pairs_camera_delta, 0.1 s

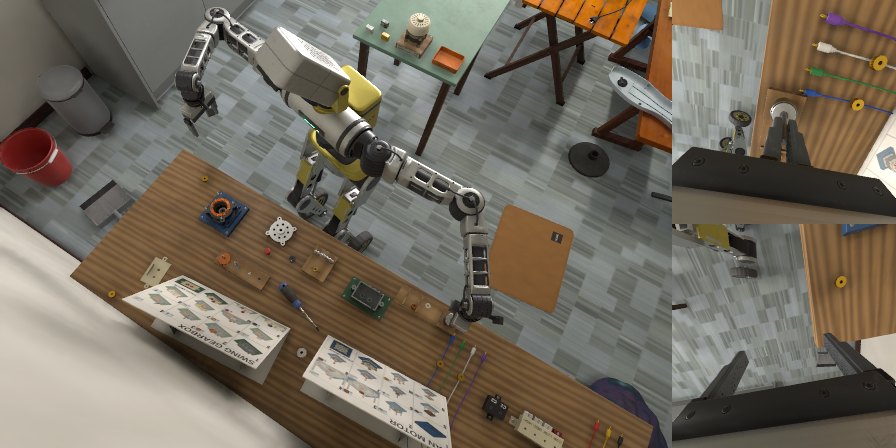R -469 -367 1460, -3 37 93, -52 79 -33, 105. L 381 298 1294, -3 37 93, -53 78 -33, 8. Base. Camera 1394, 3 -37 -93

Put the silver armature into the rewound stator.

R: position x=+0 y=+0 z=+0 rotation rx=+0.0 ry=-0.1 rz=+0.0 | L: position x=+0 y=-2 z=-6 grip=-8
